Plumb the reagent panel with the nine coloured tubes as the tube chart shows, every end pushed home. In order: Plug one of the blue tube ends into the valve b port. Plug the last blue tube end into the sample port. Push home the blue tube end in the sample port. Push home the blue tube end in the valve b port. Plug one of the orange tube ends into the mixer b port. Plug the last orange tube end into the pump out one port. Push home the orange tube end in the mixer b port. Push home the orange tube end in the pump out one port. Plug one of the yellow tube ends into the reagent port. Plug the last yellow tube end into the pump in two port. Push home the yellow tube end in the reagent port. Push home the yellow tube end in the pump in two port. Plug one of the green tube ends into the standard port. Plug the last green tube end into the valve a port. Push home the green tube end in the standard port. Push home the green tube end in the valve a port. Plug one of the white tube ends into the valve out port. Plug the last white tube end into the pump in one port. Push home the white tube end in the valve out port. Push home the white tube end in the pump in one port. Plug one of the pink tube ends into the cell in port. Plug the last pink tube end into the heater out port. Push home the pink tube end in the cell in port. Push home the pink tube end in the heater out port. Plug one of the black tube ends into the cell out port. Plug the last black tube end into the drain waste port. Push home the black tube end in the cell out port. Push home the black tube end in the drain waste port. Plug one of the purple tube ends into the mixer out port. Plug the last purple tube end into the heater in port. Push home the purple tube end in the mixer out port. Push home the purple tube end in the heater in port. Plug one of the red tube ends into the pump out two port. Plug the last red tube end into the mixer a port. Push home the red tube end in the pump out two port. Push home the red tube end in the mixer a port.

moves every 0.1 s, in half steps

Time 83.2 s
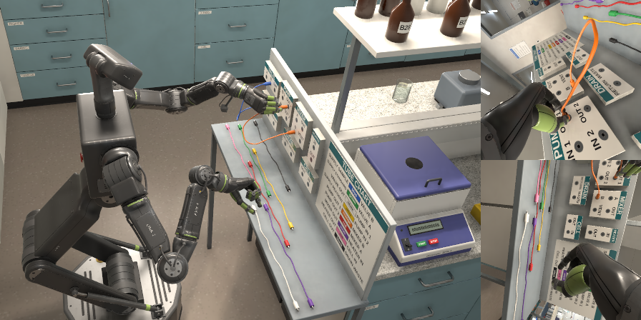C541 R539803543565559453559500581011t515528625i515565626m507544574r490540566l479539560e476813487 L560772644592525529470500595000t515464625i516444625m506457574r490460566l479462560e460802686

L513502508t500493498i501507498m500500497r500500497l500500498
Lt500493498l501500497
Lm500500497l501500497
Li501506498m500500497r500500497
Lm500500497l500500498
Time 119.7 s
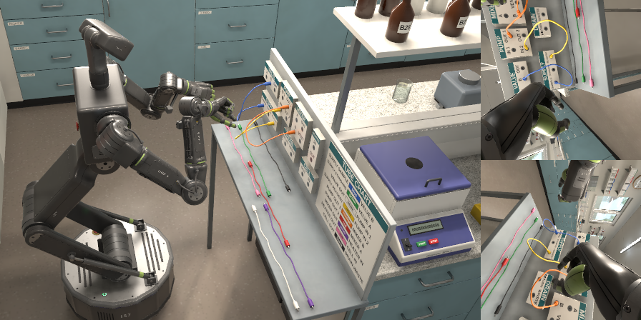C541 R518782634581559499500501600012t515528625i516566626m506544574r490540566l478539560e486813573 L493803698528559575406500535011t515472624i515434626m507457574r490460566l479461560e432829711

R523468576503466486500e510488529
R557482558505472475500
R587496542508478463500
R597506528511484459500
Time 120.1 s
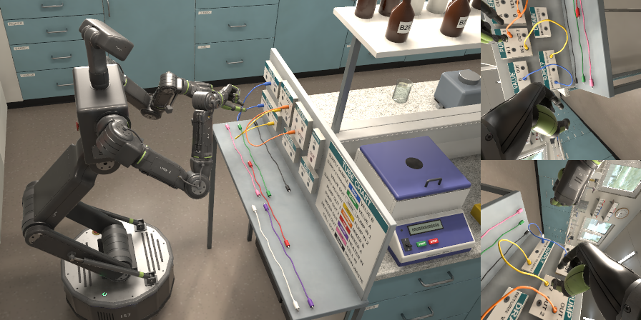C541 R530777649588544518479501598012t515528625i516566626m506544574r490540566l478539560e487812575 L493803699528559575406500535011t515472624i515434626m507457574r490460566l479461560e432829711

R588506519510488462500
R562504513508492473500
R529502504
hold
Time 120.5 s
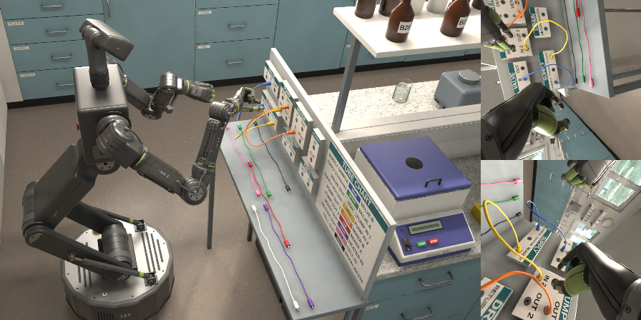C541 R544778653593526526473501596012t515528625i516566626m506544574r490540566l478539560e484815572 L493803698528559575406500535011t515472624i515434626m507457574r490460566l479461560e432829711

R498498497501500497500
hold
hold
R522508507i500501500
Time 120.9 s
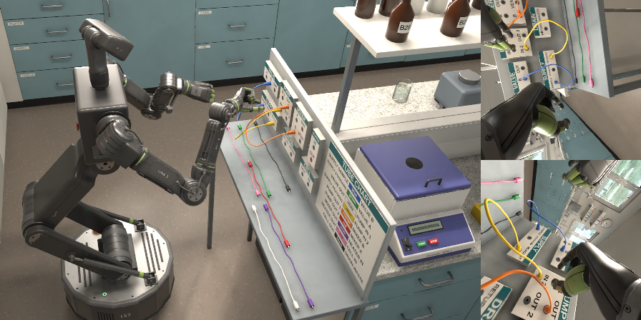C541 R544778653593525526473501596012t515528625i516566626m506544574r490540566l478539560e484815571 L493803698528559575406500535011t515472624i515434626m507457574r490460566l479461560e432829711

R541518513e502500513
R538524513e499504513
R527526508500498500500e496506505
R521526505
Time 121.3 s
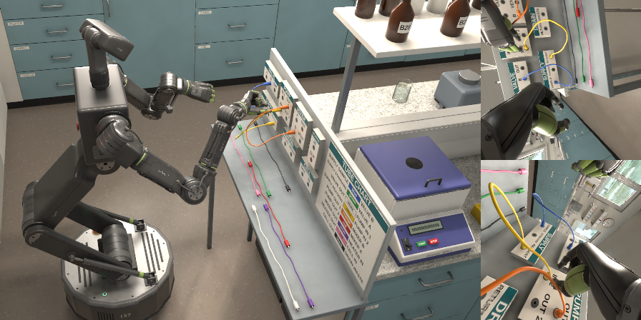C541 R552783655593525527472501596012t515528625i516567626m506544574r490540566l478539560e484816573 L493803699528559575406500535011t515472624i515434626m507457574r490460566l479461560e432829711

R518522505
R509514503
R501504502
hold
